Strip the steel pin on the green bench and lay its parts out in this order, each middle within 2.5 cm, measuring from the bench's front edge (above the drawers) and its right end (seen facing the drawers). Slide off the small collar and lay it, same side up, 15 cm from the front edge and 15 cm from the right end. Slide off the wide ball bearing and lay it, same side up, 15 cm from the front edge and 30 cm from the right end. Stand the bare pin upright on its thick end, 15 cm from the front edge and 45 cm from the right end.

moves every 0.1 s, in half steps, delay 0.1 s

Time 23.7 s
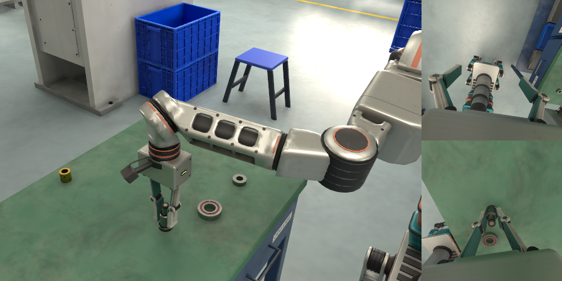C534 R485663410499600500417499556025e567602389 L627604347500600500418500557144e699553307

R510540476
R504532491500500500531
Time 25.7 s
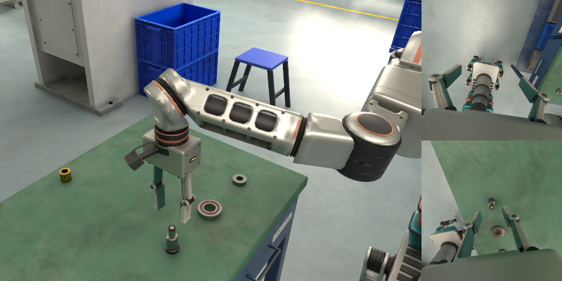C534 R489646404500600500417500556056e570591386 L627604347500600500418500557144e700553307

hold
hold
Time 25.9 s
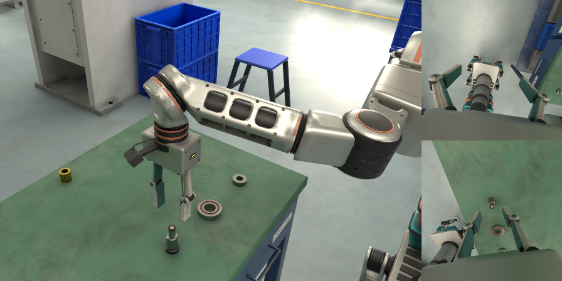C534 R489645404500600500417500556056e570591386 L627604347500600500418500557144e700553307

hold
hold
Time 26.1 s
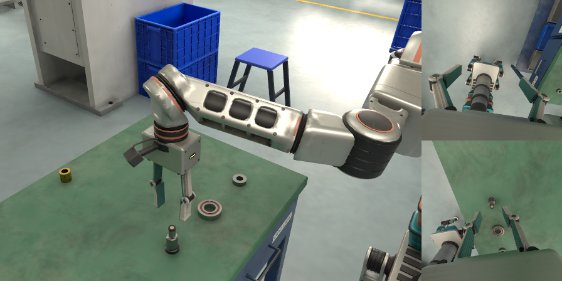C534 R489645404500600500417500556056e570591386 L627604347500600500418500557144e700553307

hold
hold
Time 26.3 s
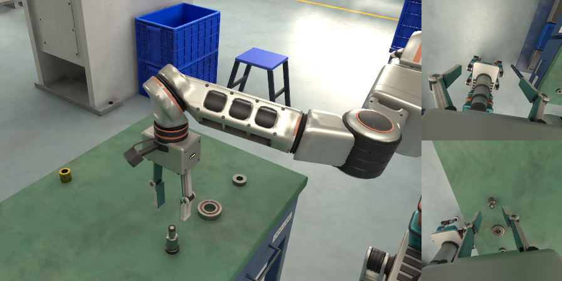C534 R489645404500600500417500556056e570591386 L627604347500600500418500557144e700553307

hold
hold
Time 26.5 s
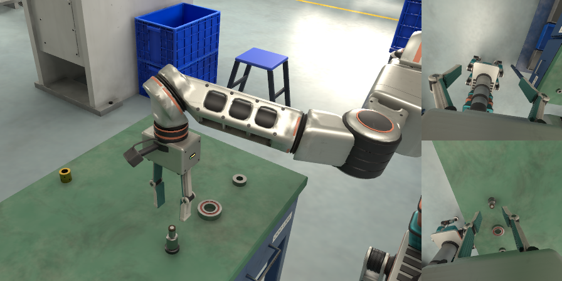C534 R489645404500600500417500556056e570591386 L627604347500600500418500557144e700553307

hold
